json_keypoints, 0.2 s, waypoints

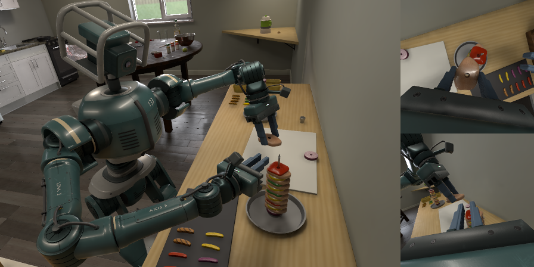R 529 66 283, 16 99 -3, 99 -16 -1, 14. L 496 198 275, 34 -6 -94, -18 -98 0, 51. Base. Camera 764 -464 704, -56 67 -50, 80 60 -9
{"right": {"points": [509.7, -52.2, 286.8, 512.1, 68.9, 283.3, 545.8, 63.4, 283.1]}, "left": {"points": [454.8, 205.6, 387.8, 489.3, 163.6, 275.1, 502.0, 233.2, 275.3]}, "base": [0.0, 0.0, 0.000]}

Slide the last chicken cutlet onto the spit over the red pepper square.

{"left": {"points": [470.3, 192.0, 387.8, 504.9, 150.5, 275.1, 517.4, 219.0, 275.3]}, "base": [-0.1, 0.0, 0.000]}
